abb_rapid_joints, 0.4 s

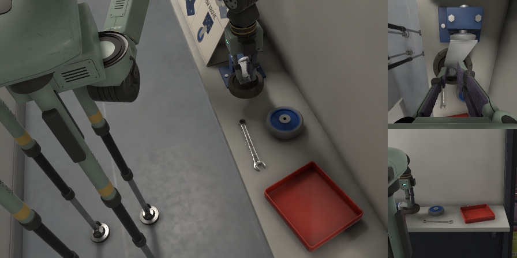R joints -66 113 71 127 61 91 -155, 568 -26 110, 0 0 -100, 100 -1 0, 21. Torso joints 618. Camera 333 -761 863, 5 62 -78, 96 -25 -13
MoveAbsJ [-66.3,112.6,70.9,127.2,60.6,90.5,-154.5], vmax, fine, tool0;
g_MoveTo 21.0;
Set_torso [618.0];

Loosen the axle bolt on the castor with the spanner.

MoveAbsJ [-63.5,105.4,68.1,127.3,64.3,97.3,-122.4], vmax, fine, tool0;
